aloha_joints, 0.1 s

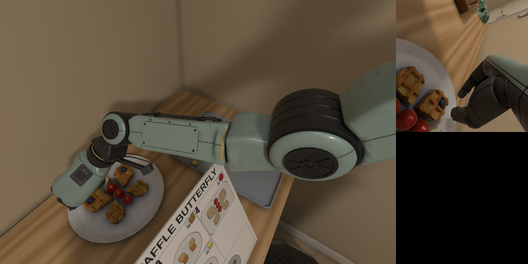R joints -39 35 43 41 -48 -106, 577 524 78, 45 21 -87, -42 91 0, 11, tips 19 35 149, 20 78 151, 8 52 89, -13 48 80. Torso joints 839. Base. Camera 217 390 593, 57 -36 -74, -52 -85 2
[-0.677, 0.616, 0.745, 0.717, -0.844, -1.854, 0.09, 0.019, 0.035, 0.149, 0.020, 0.078, 0.151, 0.008, 0.052, 0.089, -0.013, 0.048, 0.080, 0.839, 0.000, 0.000, 0.000]

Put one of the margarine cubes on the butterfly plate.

[-0.658, 0.559, 0.935, 0.646, -0.964, -1.735, 0.09, 0.019, 0.035, 0.149, 0.020, 0.077, 0.151, 0.008, 0.052, 0.089, -0.013, 0.048, 0.080, 0.839, 0.000, 0.000, 0.000]
